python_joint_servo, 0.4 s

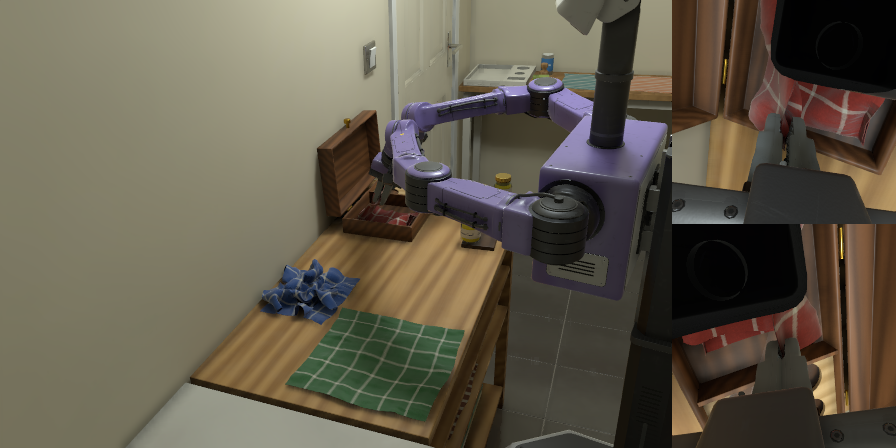R joints 98 47 78 86 -71 -76 -38, 641 -232 904, 35 11 -93, 92 15 36, 4. L joints 90 -11 89 48 -81 -87 5, 624 -129 904, 38 -9 -92, -92 -16 -36, 9. Torso joints 688. Base. Camera -167 1277 1642, 50 -74 -45, -85 -53 -7
right.servo_j([1.714, 0.816, 1.360, 1.500, -1.240, -1.328, -0.661])
right.gripper.move(0.004)
left.servo_j([1.566, -0.193, 1.554, 0.841, -1.412, -1.524, 0.096])
left.gripper.move(0.009)
torso.move(0.688)
base.move(0.000, 0.000, 0.000)

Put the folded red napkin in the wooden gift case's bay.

right.servo_j([1.696, 0.806, 1.330, 1.493, -1.149, -1.406, -0.648])
right.gripper.move(0.000)
left.servo_j([1.514, -0.180, 1.573, 0.856, -1.341, -1.563, 0.105])
left.gripper.move(0.000)
